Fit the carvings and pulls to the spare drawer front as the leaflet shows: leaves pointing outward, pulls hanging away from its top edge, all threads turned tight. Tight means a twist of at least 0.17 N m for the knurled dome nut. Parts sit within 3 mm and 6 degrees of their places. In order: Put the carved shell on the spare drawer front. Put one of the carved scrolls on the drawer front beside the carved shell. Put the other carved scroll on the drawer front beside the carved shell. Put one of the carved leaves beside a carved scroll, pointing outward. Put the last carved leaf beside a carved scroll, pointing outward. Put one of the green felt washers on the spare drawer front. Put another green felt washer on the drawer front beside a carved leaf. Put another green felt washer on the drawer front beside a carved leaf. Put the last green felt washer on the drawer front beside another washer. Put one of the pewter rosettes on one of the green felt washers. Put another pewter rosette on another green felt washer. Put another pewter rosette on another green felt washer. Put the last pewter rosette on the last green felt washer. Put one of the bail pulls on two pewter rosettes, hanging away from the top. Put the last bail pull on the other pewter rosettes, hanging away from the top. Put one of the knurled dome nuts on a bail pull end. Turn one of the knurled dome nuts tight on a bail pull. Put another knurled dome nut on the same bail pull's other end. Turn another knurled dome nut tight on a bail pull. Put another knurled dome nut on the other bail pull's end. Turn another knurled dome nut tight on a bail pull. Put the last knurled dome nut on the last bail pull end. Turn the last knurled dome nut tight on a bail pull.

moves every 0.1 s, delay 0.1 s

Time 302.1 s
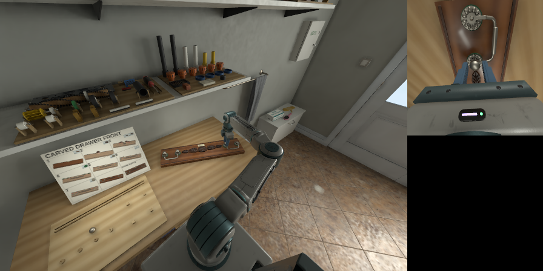C542 R542679429500600500533500406032e572615347

R500499500501445500500e500503501
R500500499500444500500
R500500500500444500500e500501500
R500500500500445500500
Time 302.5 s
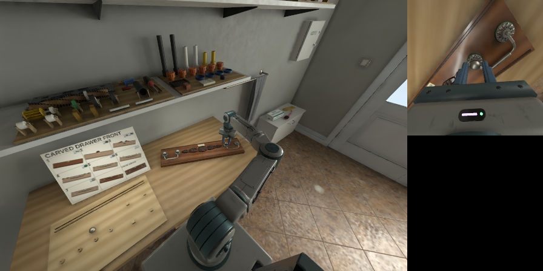C542 R542679429500600500592500460032e572615347

R500500500500445500500e500502500
R500500500501444500500
R500500500500444500500e500503500
R500499500500445500500
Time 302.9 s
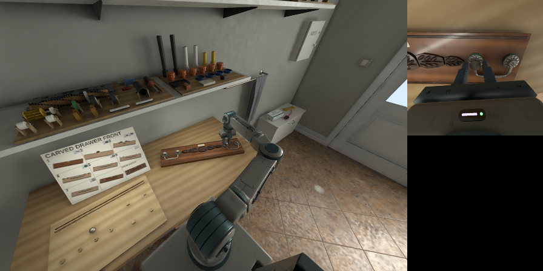C542 R543679429500600500587500549032e572616347

R499500500500445501500e500502500
R500499500501444500500
R500500500501444500500e500502501
R500500500500444500500
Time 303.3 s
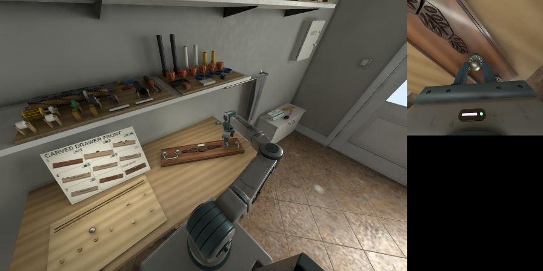C542 R542678429500600500523500597032e572615347

R500501500500445500500e500502500
R500499500501445500500
R500500499500444501500e501503500
R500500500500444500500
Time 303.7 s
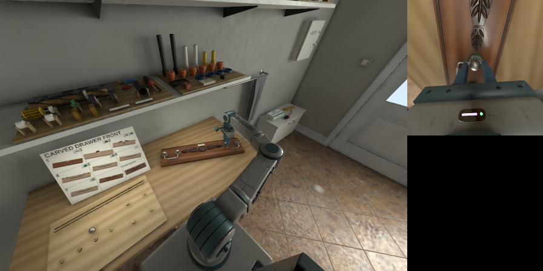C542 R542678429500600500445500583032e572615347

R499501500500445500500e500501500
R500499500501445500500
R500500500501444501500e501502500
R500500500500453500500
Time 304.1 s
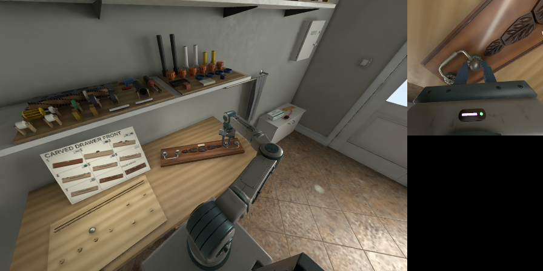C542 R543679429500600500401500516032e572616347

R500500500500474500500
R500499500
hold
R500500500500500500479
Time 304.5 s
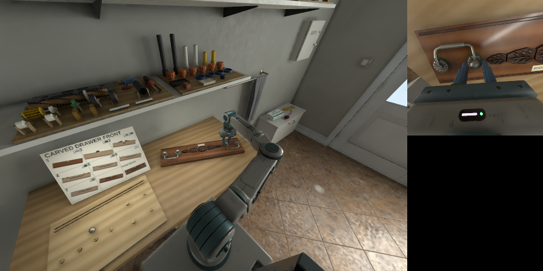C542 R542678429500600500401500483032e572615347

hold
hold
hold
R500500500500502500500
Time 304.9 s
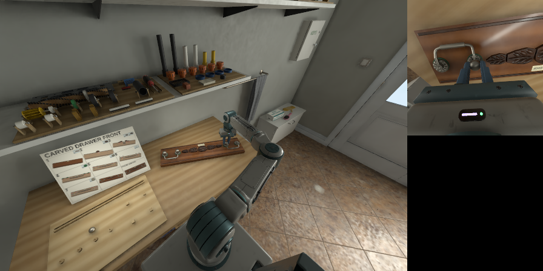C542 R543678429500600500402500483023e572615347

R500500500500519500500e501503500
R500500500500540500500
R500500500500552500500e501501500
R500500500499555500500
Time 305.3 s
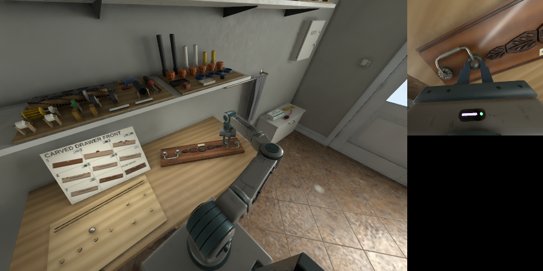C542 R543678429500600500405500531023e572616347

R500500500499556500500e500501500
R500500500500556500500
R500500500500556499500e501501500
R500500500499556499500
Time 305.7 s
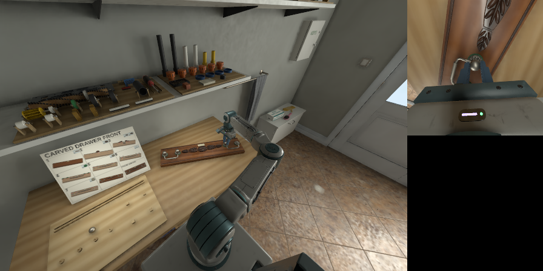C542 R542679429500600500458499591023e572616347

R500499499499555500500e499499502
R500499499499555500500e500500500
R500499499499556500500
R500499499499556500500e500500500
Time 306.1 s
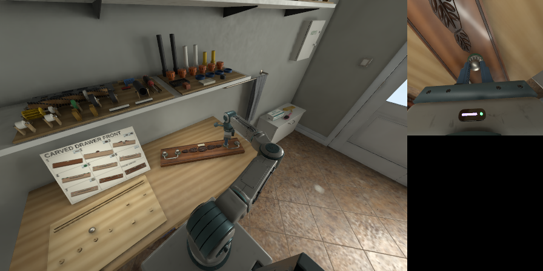C542 R542678429500600501538500592023e572615346

R500499499499556500500
R500499499499556500500e499501502
R500499499499555500500
R500499499499555500500e499498501
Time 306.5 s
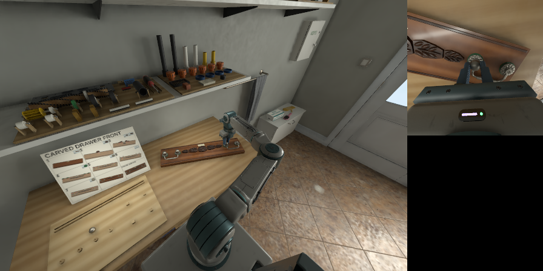C542 R542679429500600501594500535023e572615346

R500499499499556500500e499498501
R500499499499556500500e499499501
R500499499499556500500e500501500
R500499499500555500500
